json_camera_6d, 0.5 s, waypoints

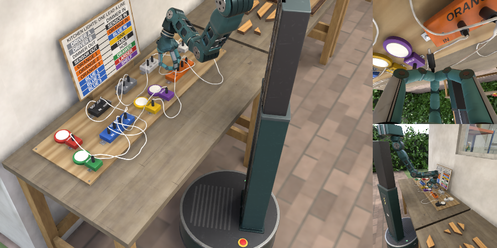R -56 -249 1987, 26 92 30, 95 -20 -22, 0, tips 0 -7 137, 6 3 137, -6 4 138. Base. Camera 1346, 1 -70 -71
{"arm": {"position": [-0.056, -0.249, 1.987], "rotation": [0.147, -0.344, 0.927, 0.955, -0.195, -0.224], "gripper": 0.000, "thumb": [0.000, -0.007, 0.137], "index": [0.006, 0.003, 0.137], "middle": [-0.006, 0.004, 0.138]}, "base": [0.000, 0.000, 0.000]}

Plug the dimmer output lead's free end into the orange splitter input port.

{"arm": {"position": [-0.059, -0.244, 1.998], "rotation": [0.554, -0.036, 0.832, 0.832, 0.010, -0.554], "gripper": 0.029, "thumb": [0.000, 0.016, 0.114], "index": [-0.023, -0.014, 0.100], "middle": [0.024, -0.014, 0.100]}, "base": [0.000, 0.000, 0.000]}
